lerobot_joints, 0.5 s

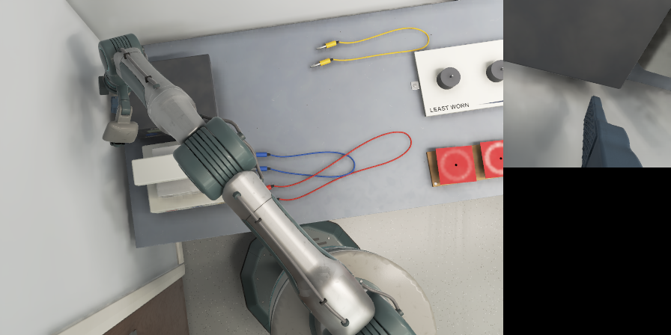R joints -29 74 53 26 55 -74, 628 433 1070, -17 32 -93, -98 1 18, 85. Torso joints 495. Base. Camera 270 155 2311, 11 -2 -99, -21 -98 -1
{"j1.pos": -28.9, "j2.pos": 73.7, "j3.pos": 53.1, "j4.pos": 26.2, "j5.pos": 55.3, "j6.pos": -74.1, "grip.pos": 94, "t1.pos": 495.3, "forward.pos": 0.0, "left.pos": 0.0, "turn_left.pos": 0.0}

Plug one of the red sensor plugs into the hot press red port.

{"j1.pos": -29.6, "j2.pos": 79.4, "j3.pos": 45.9, "j4.pos": 25.5, "j5.pos": 57.2, "j6.pos": -72.8, "grip.pos": 85, "t1.pos": 495.3, "forward.pos": 0.1, "left.pos": 0.1, "turn_left.pos": 0.0}
